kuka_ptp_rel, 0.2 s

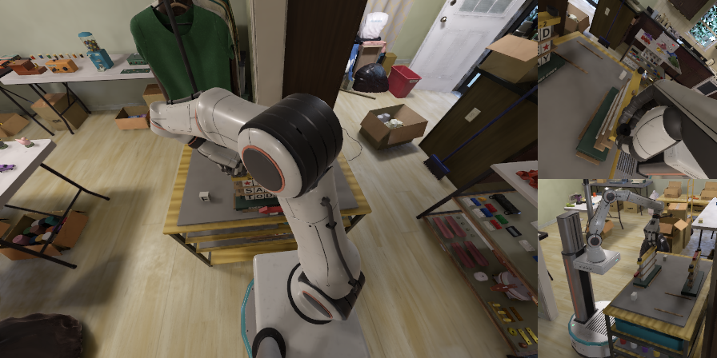R joints -43 20 95 -63 114 103, 478 237 252, 1 0 -100, -4 -100 0, 21, tips 22 45 176, 34 86 178, 8 88 177, -14 61 79, -31 59 72. Torso joints 540. Base. Head -6 53. Camera 15 151 798, 60 -7 -80, -11 -99 0

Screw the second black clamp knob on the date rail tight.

PTP_REL {A1 4.12, A2 5.58, A3 -8.06, A4 2.48, A5 12.65, A6 8.67}
GRIP(6.2)
